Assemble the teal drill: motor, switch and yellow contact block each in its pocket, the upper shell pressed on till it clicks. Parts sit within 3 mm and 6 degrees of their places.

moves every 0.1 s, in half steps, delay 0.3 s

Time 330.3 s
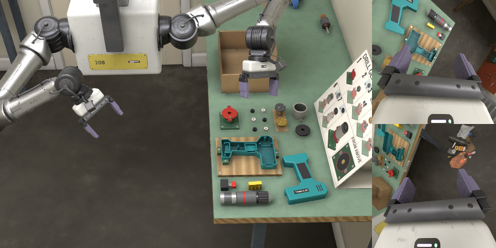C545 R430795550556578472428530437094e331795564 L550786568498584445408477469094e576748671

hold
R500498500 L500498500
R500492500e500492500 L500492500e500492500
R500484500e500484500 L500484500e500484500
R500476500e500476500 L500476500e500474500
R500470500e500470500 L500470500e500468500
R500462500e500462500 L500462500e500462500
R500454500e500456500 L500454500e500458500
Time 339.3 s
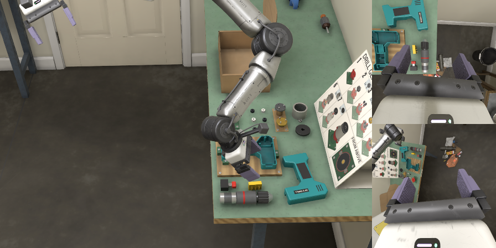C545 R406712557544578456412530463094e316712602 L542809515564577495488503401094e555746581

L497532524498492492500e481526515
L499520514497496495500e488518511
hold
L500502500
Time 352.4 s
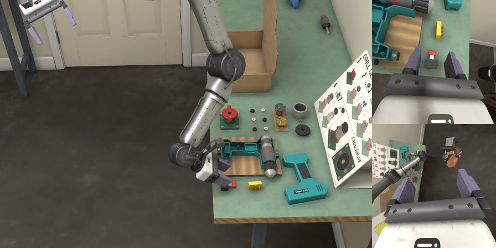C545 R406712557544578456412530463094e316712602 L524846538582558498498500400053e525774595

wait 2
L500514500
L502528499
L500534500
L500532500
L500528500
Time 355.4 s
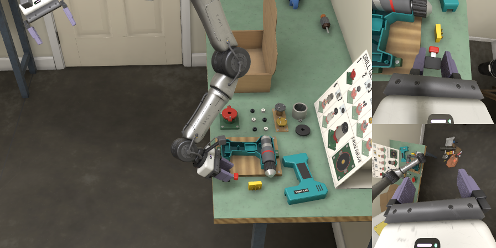C545 R406712557544578456412530463094e316712602 L527845540582556489486500401036e529773598

L520488525502538495500
L519490524502538495500
L517492523500538496500
L517494523500538496500
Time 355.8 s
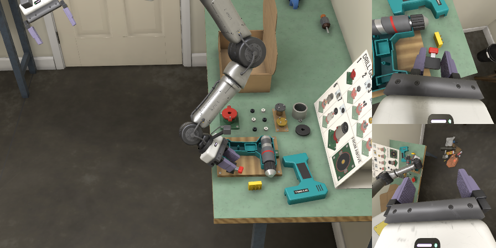C545 R406712557544578456412530463094e316712602 L532840546577553465457503410035e545766605

L516494526500538496500
L516494526500538496500
L518496525500538496500
L517496523499538494500
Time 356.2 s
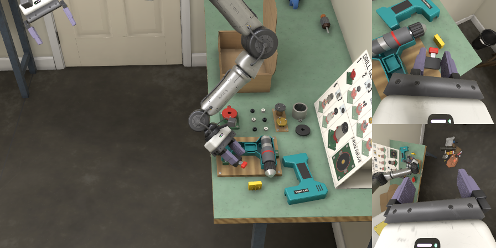C545 R406712557544578456412530463094e316712602 L535839551568551448437505422035e553761608

L516496526499538494500
L514498527498538496500e530466498
L517498527498538496500
L517498527498538496500
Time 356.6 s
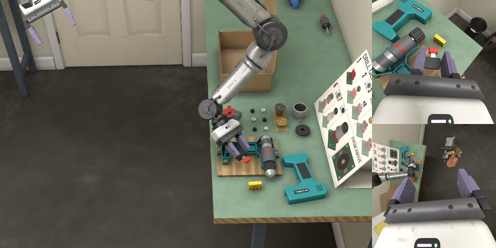C545 R406712557544578456412530463094e316712602 L538838557551548429417508445035e562752610

L516500530498538496500
L516500530496536497500
L518500529495534496500
L518502529498530496500
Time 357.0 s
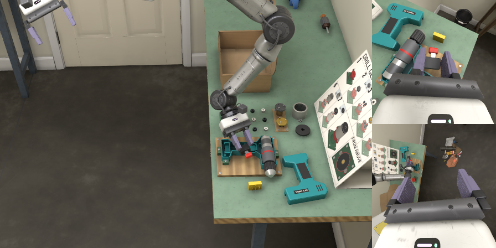C545 R406712557544578456412530463094e316713602 L541838562534547418406509467035e567747610

L515504528498526496500
L513508525497522499500
L512516523497518499500
L508520516499512498500
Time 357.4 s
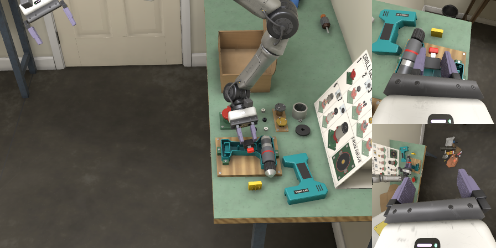C545 R406712557544578456412530463094e316713602 L545838568515544411401511489035e570743611

L504522507
L501518502500502500500
hold
hold
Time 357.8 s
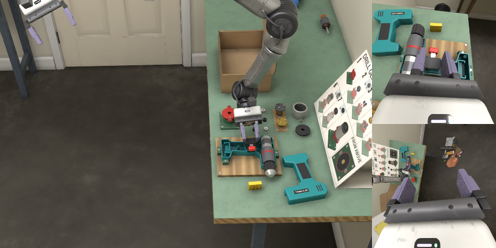C545 R406712557544578456412530463094e316713602 L547842572505543410401512501035e569744612

hold
L500506500
L500510500
L500510500501498502500
L500508500
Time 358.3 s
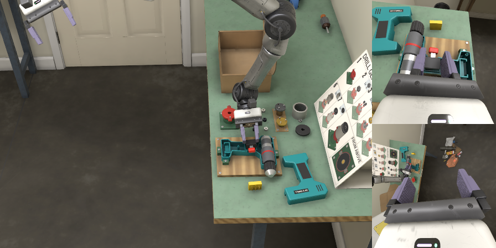C545 R406712557544578456412530463094e316713602 L547843572504543410401512501035e569745613

L497510504
L494510506
L493510504511500503500
L496512500519500510500
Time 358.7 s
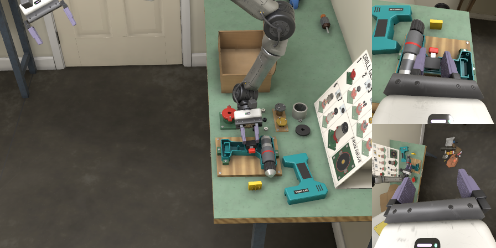C545 R406712557544578456412530463094e316713602 L547844572504542409401511500035e568746613

L497516499525502516500
L497520499525502516500
L497524499518500513500
L497528499512500505500
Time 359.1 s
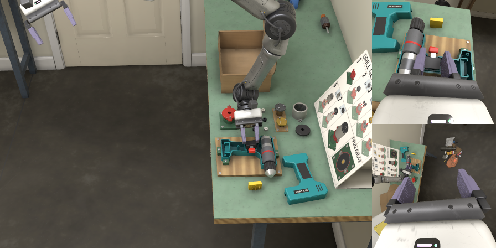C545 R406712556545578456412530463094e316713602 L547844572503548412400507501035e570743611

L496528502
L496524502505500502500
hold
hold
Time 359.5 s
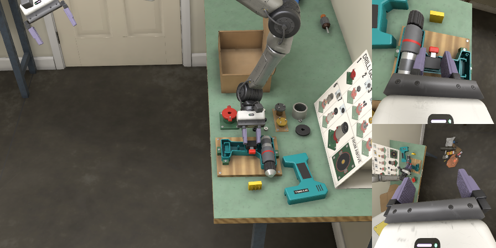C545 R406712556545578456412530463094e316713602 L548845571499556417400501501035e571741610

L498510501503500501500
L498496501500500500500
L498490501492500493500
L498484501485500488500
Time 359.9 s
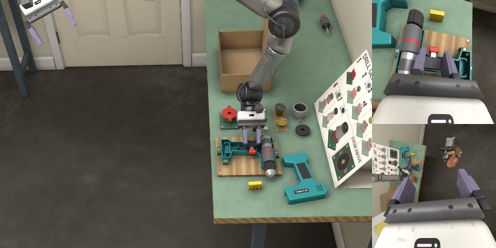C545 R406712556545578456412530463094e316713602 L548845571499556417400500501035e571741610

L497490504478500484500
L497494506478500484500
hold
L498500501495500496500
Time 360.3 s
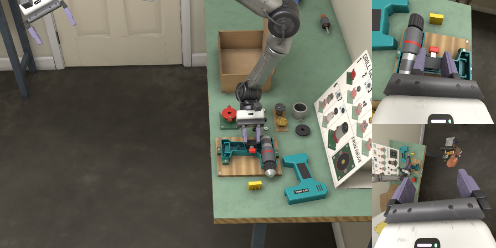C545 R406712557544578456412530463094e316713602 L548844571501552414400504501035e571742610

hold
hold
L500500500
hold
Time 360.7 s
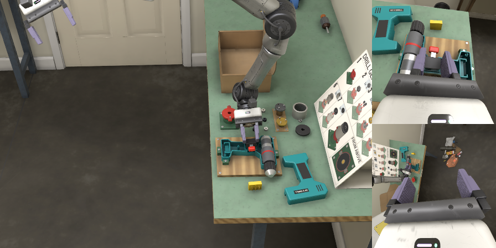C545 R406712557544578456412530463094e316712602 L547843572505543410401512501035e569745613

L500502500498500501500
L500508500494502501500
L500510500493502499500
L500508500496502500500
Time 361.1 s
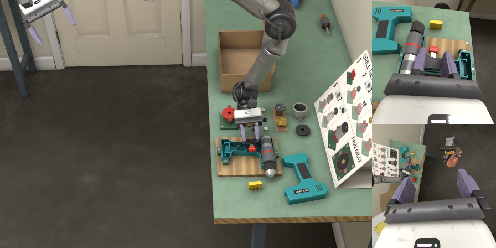C545 R406712557544578456412530463094e316712602 L547843572504543410401512501035e569745613

L499504503
L497502506
L495502507504500503500
L498504501514500509500
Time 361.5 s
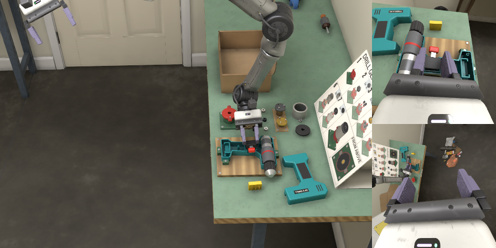C545 R406712557544578456412530463094e316712602 L547845572503539408401512502035e567747614

L501508497521500514500
L503510496522500516500
L503512496517500511500
L503514496511500508500
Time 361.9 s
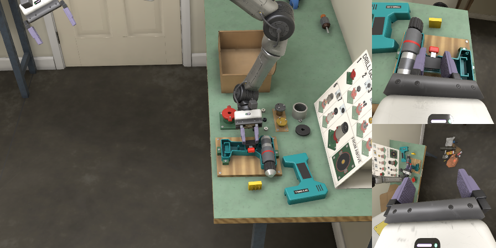C545 R406712556544578456412530463094e316712602 L547845572501546411400506502035e569745613

L501512497
hold
hold
L499506498500500500510
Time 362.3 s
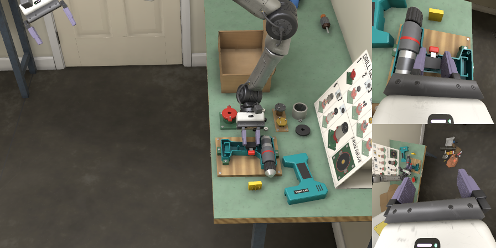C545 R406712557544578456412530463094e316712602 L547847572498554416400500503035e570744611

hold
hold
hold
L501498497
L502482499
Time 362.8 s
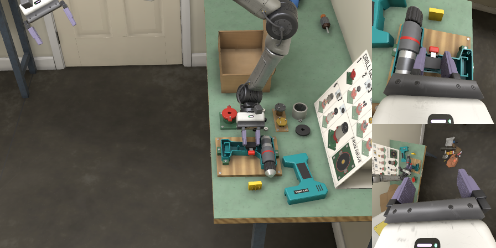C545 R406712557544578456412530463094e316713602 L547848572498555416400500502040e569744611

L502466499500498500500
L502458490500492500500
L502458478502484499500
L502470470503474501500
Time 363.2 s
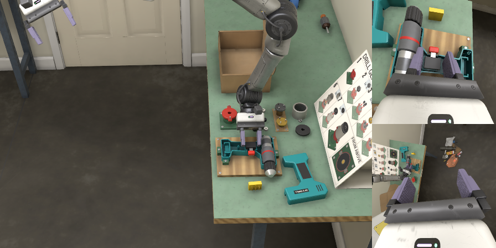C545 R406712557544578456412530463094e316712602 L547846572498554416400500502045e571741610

L505482466503468501500
L505490466503464501500
L505494466505462502500e493506483
L504496469505460502500
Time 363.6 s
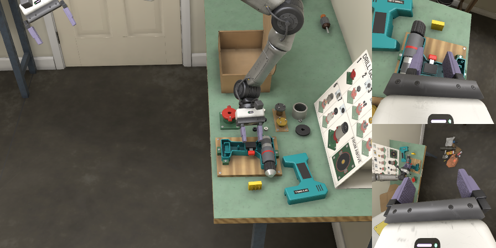C545 R406712557544578456412530463094e316713602 L548838567510556417401500488045e573737608

L504496469505462502500
L504500473504462503500
L505500475504462503500
L503500476504460503500
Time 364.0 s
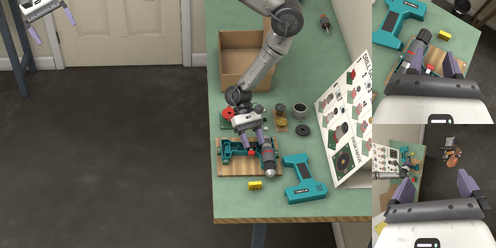C545 R406712557544578456412530463094e316713602 L549837560531558425408500462045e572738605

L502500474504460503500
L503502476504462503500
L503502476504462503500
L503504476504462503500
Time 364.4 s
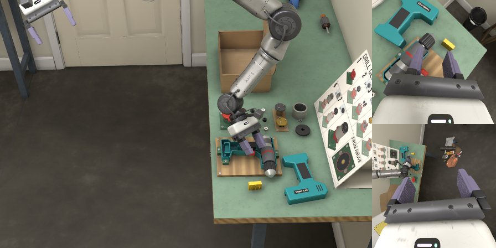C545 R406712557544578456412530463094e316713602 L550837555549561438422499438045e569742603

L500504475502462504500
L501506477502462504500
L501506477502462504500
L500508475502462504500
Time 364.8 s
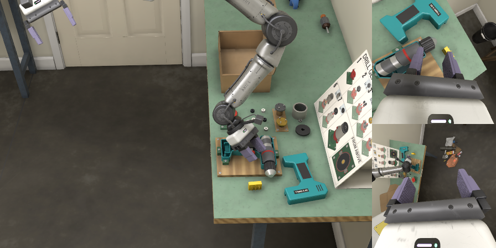C545 R406712557544578456412530463094e316713602 L550838550563564455442500419045e565747601

L500510475502462504500
L499510473502462504500
L499510473500464504500
L500512475500468504500
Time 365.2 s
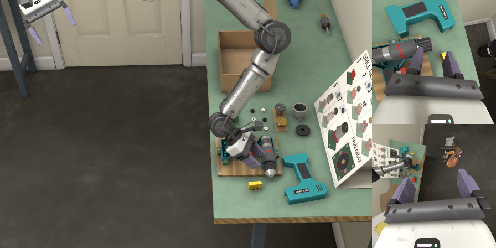C545 R406712557544578456412530464094e316713602 L551839545571566474466500406045e559753598

L500512478502472504500
L499512476502474504500
L497512477499478503500
L498512479498482501500
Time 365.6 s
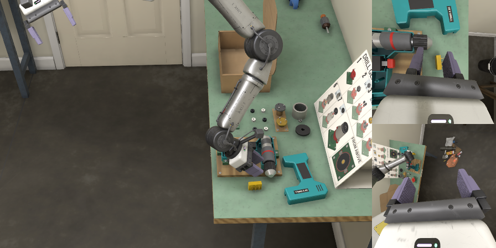C545 R406712557544578456412529464094e316713602 L551842539573568493491500400045e551758594

L500510482500486500500
L501506488501492502500
L500502496
hold
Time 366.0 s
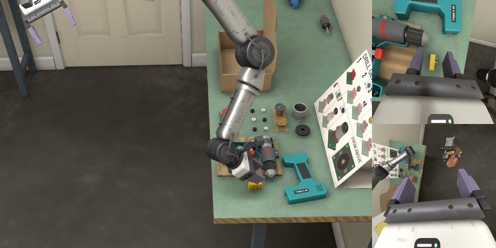C545 R406712557544578456412530464094e316713602 L550844535572569504506500400045e545761590

hold
L498514501499502498500
L500528500499504498500
L498536501
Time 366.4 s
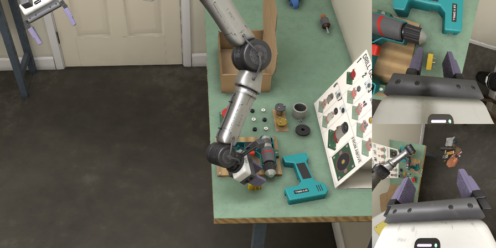C545 R406712557544578456412530463094e316713602 L550845534571570506508500400045e544762589

L500534500500502500500
L500528500
L500520500
L498512501
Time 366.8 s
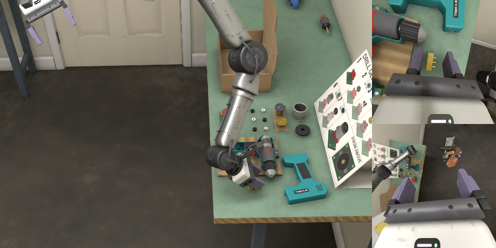C545 R406712557544578456412530464094e316713602 L550850534572569505507500400045e539764588

L500504500
hold
L500500500500500500460
L500500500500500500460
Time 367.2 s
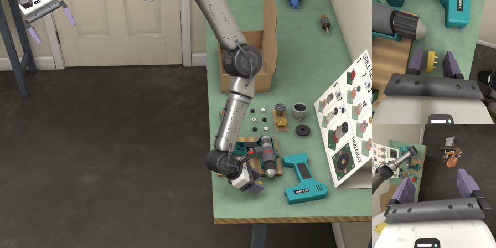C545 R406712557544578456412530463094e316713602 L550854534572569504506500400045e537766588

L500500500500500500460
L500500500
L500500500500500500460
L500500500500500500466
hold
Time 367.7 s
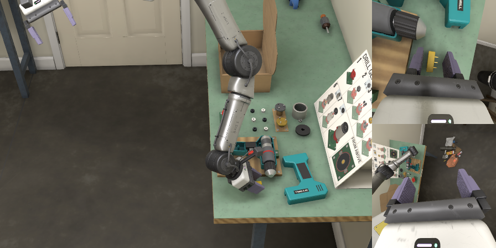C545 R406712557544578456412530463094e316713602 L550854534572569504506500400043e537766588

hold
L500498500
L500482500
L499464503500502500500
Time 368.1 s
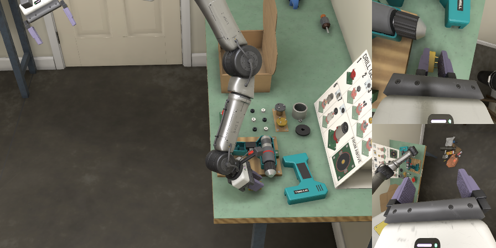C545 R406712557544578456412530463094e316713602 L550854534572569504506500400022e537766588

L498452510502512499500
L491452518504520498500
L484462526505528497500
L481472528505534497500
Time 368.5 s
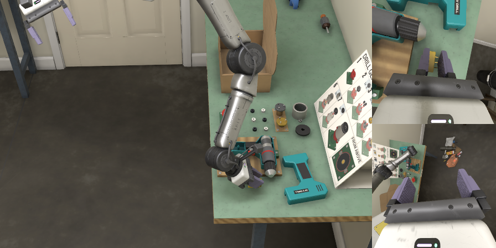C545 R406712557544578456412530463094e316713602 L550848534572569502503500400022e543763590

L480480531505538497500
L482484530505540497500
L482488530504540495500
L481492528506540494500
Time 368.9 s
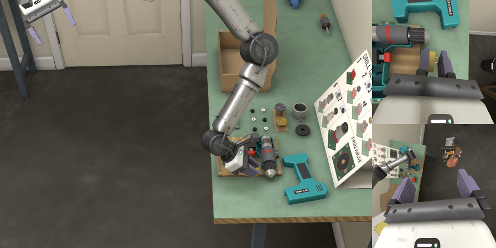C545 R406712557544578456412530463094e316713602 L546841540572568487479504402022e553757595

L481494528506540494500
L482494525504540495500
L482494525504538495500
L482494525503538494500
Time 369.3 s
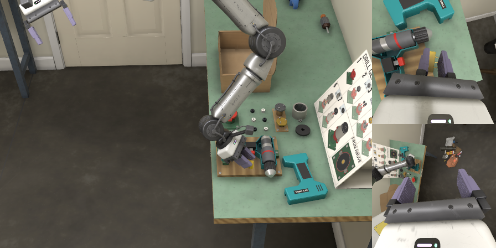C545 R406712557544578456412530463094e316713602 L543839545569567472456508411022e557754597

L480496526503540494500
L481498528503540494500
L483498527502540495500
L480498526502540495500
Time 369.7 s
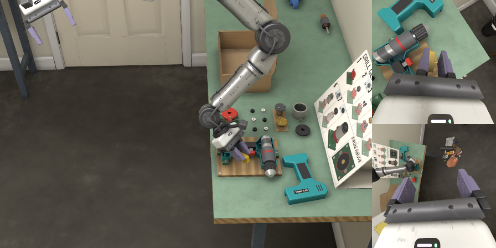C545 R406712557544578456412530463094e316713602 L538838552560565453430513430022e562750600

L478498527501540493500
L477498530501540493500
L477500530501538493500
L477500530499538494500
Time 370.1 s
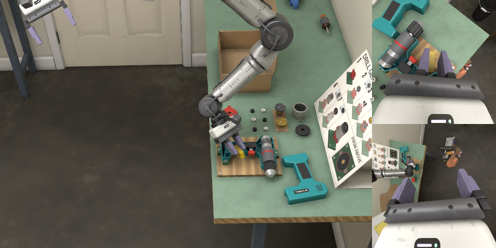C545 R406712557544578456412530463094e316713602 L534837557547563438414518453022e565747601

L477502533499536494500
L478502534499534494500
L479504529500530496500
L480506526500526496500
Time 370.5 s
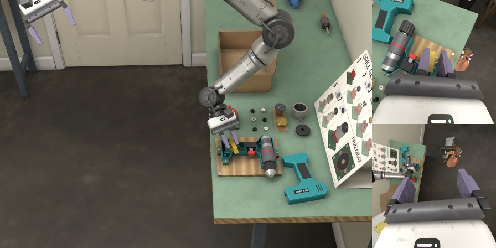C545 R406712557544578456412530463094e316713602 L529837564532561427405522478022e566746603

L484510525498522496500
L485516524499518498500
L491522516
L497524506500504500500
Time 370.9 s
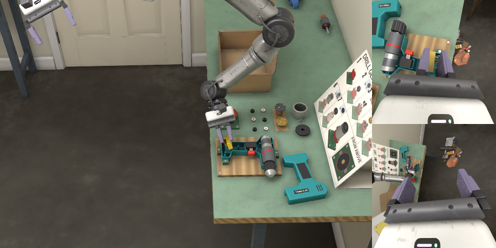C545 R406712557544578456412530463094e316713602 L525839570519560422403525496022e566746605

L498516501
hold
hold
L504500498500500513500
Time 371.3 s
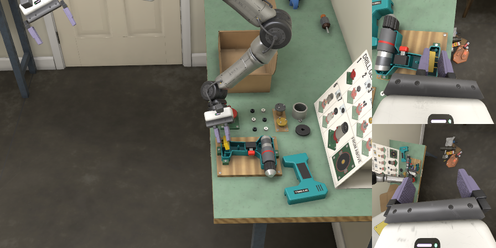C545 R406712557544578456412530463094e316713602 L524843572515560421403526501022e565749606

L506500499502500529500
L512498501503502535500
L510498502503502535500e515474490
L509498500501502536500
